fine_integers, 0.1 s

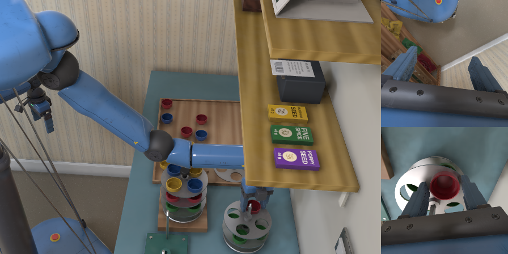R 456 -671 955, 0 0 -100, 85 -53 0, 59. L 181 207 906, 1 0 -100, 0 100 0, 94. Base. Camera -373 -1149 2085, 55 52 -65, 71 -70 5
45641,-67076,95451,-27467,-15209,53,5901,18051,20690,90633,20,31343,-21,9400,0,0,0

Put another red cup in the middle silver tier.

45880,-66575,96466,-27366,-15388,54,6501,18067,20697,90632,20,31344,-23,9400,0,-4,0
